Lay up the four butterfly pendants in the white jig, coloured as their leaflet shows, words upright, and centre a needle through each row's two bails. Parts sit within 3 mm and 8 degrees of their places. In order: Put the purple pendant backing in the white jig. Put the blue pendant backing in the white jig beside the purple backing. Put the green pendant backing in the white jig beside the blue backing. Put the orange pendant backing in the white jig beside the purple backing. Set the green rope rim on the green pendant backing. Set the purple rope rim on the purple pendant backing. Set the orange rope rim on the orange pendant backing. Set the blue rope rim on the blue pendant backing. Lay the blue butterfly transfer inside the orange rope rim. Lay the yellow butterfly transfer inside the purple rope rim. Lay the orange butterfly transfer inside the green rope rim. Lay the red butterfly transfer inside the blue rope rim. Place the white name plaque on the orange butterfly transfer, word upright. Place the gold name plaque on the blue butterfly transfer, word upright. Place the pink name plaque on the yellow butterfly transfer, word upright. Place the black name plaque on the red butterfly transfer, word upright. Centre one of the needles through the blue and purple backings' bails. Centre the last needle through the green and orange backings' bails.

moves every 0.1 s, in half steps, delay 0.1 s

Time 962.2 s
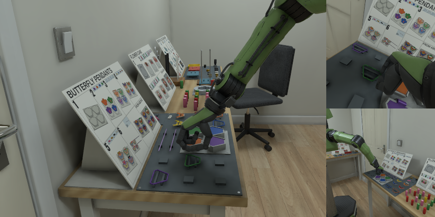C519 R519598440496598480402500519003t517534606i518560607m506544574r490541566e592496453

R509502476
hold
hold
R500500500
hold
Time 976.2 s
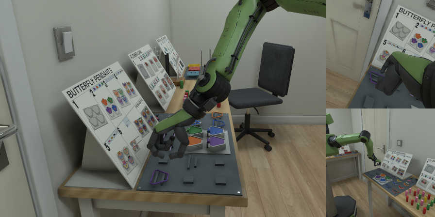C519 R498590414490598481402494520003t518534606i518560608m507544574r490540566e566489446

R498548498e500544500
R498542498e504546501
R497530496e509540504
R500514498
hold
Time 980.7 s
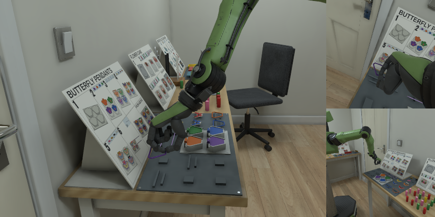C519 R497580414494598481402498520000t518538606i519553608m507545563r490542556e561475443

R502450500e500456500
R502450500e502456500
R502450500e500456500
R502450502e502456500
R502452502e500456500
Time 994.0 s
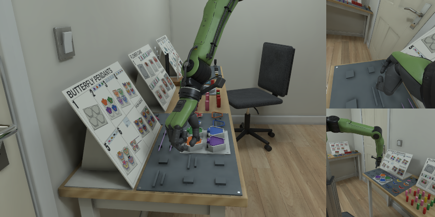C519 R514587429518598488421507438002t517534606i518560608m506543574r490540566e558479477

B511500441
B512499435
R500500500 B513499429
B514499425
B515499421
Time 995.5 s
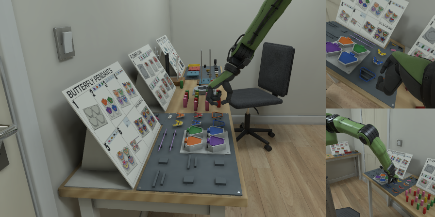C519 R556587516504598479401507511002t517534606i518560608m506543574r490540566e620479518

B506500470
B504500480
R498498498 B502500491
hold
hold
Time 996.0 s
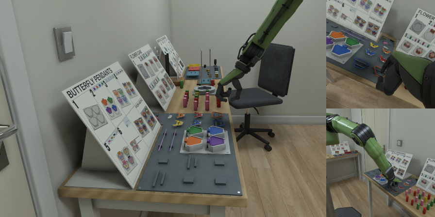C519 R563587522503598479402507519002t517534606i518560608m506543574r490540566e626479519

R500500498
hold
hold
hold
hold
hold
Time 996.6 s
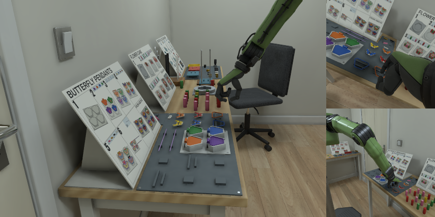C519 R563587522503598479402507519002t517534606i518560608m506543574r490540566e626479519

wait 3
R487486507496498499500
R477472515493498495500
R473468518493498495500
R474472514493498495500
R485482507
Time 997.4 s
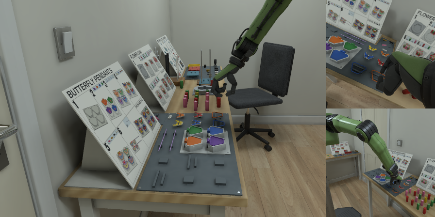C519 R558581525506596474402511517002t517534606i518560608m506543574r490540566e618473520

hold
hold
hold
R500502498
R498510498e498510500
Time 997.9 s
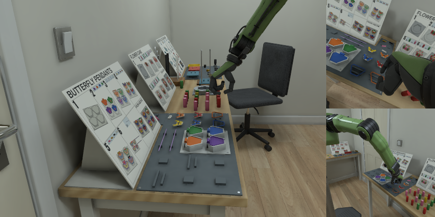C519 R557580525506596474402511517002t517534606i518560608m506543574r490540566e617472520

R500524500e498524500
R500540500e502538500
R500552500e506548499
R498556500e506550499
R498554500e504548499
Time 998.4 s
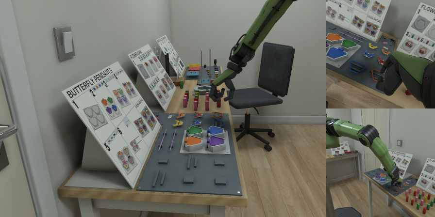C519 R558590525506596474402511518002t517534606i518560608m506543574r490540566e618483520

R496552501e502546500
R496544501e496542501
R496528501e490528500
hold
R500500500
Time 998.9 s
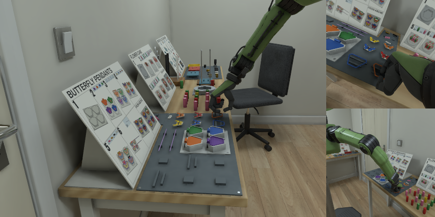C519 R557599525506596473402511517002t517534606i518560608m506543574r490540566e617492520

hold
hold
hold
hold
hold
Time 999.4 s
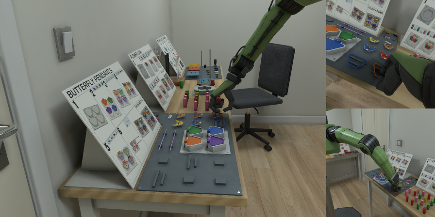C519 R557599525506596474402511517002t517534606i518560608m506543574r490540566e617492520

hold
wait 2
R500506498504502501500
R499512496509504504500
R499512496509504506500
R502510498507504505500
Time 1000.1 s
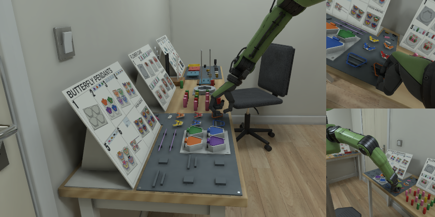C519 R557601525503598478402508520002t517534606i518560608m506543574r490540566e620494520

R502508500505502503500
R500508498503502504500
hold
hold
R502500500i500501500
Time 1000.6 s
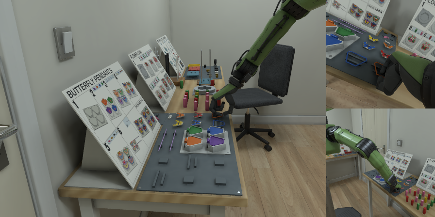C519 R557602524501598480402505521002t517534606i518560607m506543574r490540566e622496519

hold
Rt500504500i500496501
Ri500496501
Rt500504500i500496501
Ri500495500
Ri500495500
Rt500501500
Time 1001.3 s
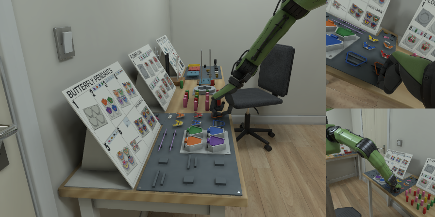C519 R557602524501598480402505521000t517539607i519554608m506543574r490540566e622496519

Rt500500499i500500499
Rt501503498i501498499m500500499r500500499
Rt501505496i501496497m500500497r500500497
hold
Rt501506497i501495498m500500497r500500497
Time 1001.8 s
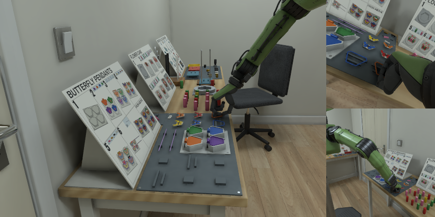C519 R557602524501598480402505521000t518538606i519553607m506543572r490540563e622496519

Rt500503499i500497500m500500497r500500497
R500490500t500502499i500498500m500500497e502492500
R500478500t500503498i500498499m500500497r500500497e502478500
R500470500t500503498m500500497r500501498e502472500
R502476498m500501498e502478500
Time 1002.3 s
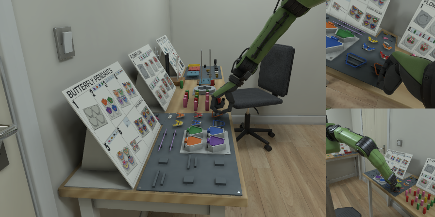C519 R557599525501598480402505521000t518538606i519553608m506543567r490541559e622492519

hold
hold
hold
hold
hold
R483488489
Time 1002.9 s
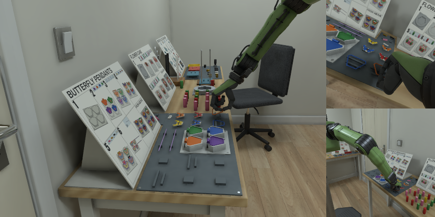C519 R557597524501598480402505521000t518538606i519553608m506544566r490541559e623491519

R463478477
R445466460498500500500
R434460448
R432454439498498502500
R435452432498498502500m500500501
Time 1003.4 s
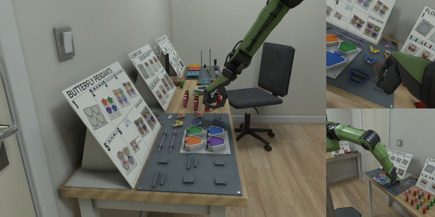C519 R545590515501598480402505521000t518538606i519553608m506544566r490541559e611483520

R440452427496500503500i500497498
R445452424i500498499
R453454420i500497498m500500499r500501500
R460452414498498500500t501504498m500500498r500501499
R469454410496498501500i501496498r500501498
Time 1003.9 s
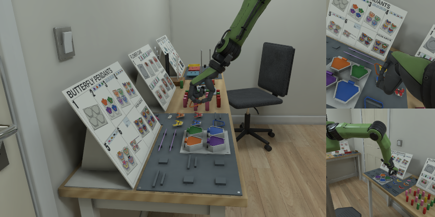C519 R530577495499598478402504521000t518538606i519553608m506544566r490542559e594470516

R477454409t501505497i501495497m500501498
R485454409t500506497m500501498r500501498
R493454407498500500500
R503456407496500501500
R511458414
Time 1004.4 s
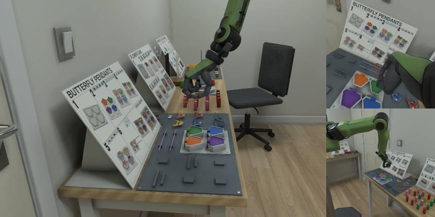C519 R525565470499597476402504520000t518538606i519553607m506545563r490543556e578457507

R514468432
R513478452
R507490476
Rt501505498i501496498
Rt500503499i500498499
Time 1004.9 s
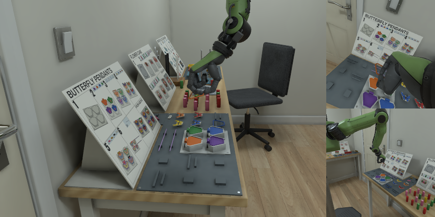C519 R528559457499597475402504520000t518538606i519553607m506545563r490543556e571450500

Rt500502499m500499501r500499501
Rm500499502r500499502
R500506498m500499503e502508502
R500518500r500499502e502520502
R500532500e500532500
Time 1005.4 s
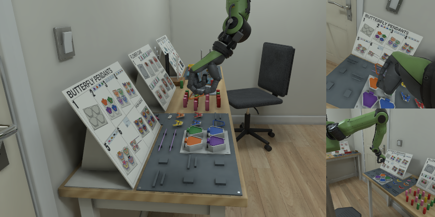C519 R528560457499597475402504520000t518539606i519553608m506544565r490542558e571452500

R500544500e495540497
R500554498e490544492
R500556498e488544490
R500554498e492544493
R500550498e495544497
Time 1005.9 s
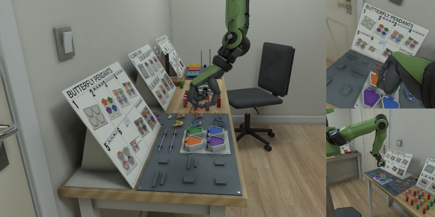C519 R528572457500597476402505520000t518539606i519553608m506544566r490541559e570464499

R500550498e498544498
R500548498e500544500
R500546498e502544502
R500548498e500544500
R500550498e498544498
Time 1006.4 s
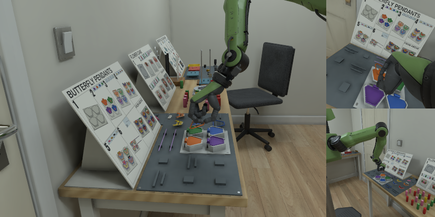C519 R528585457500597476402505520000t518539606i519553608m506544566r490541559e570476499

R498548498e500544500
R498542498e507544505
R500530498e512540510
R502514498
hold
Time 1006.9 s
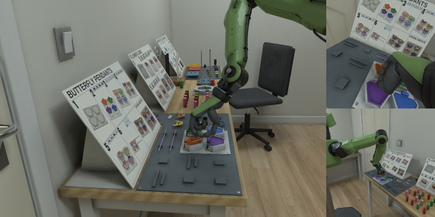C519 R528595457499597475402504520000t518539606i519553608m506544566r490541559e571487500

hold
hold
R500502502
hold
hold
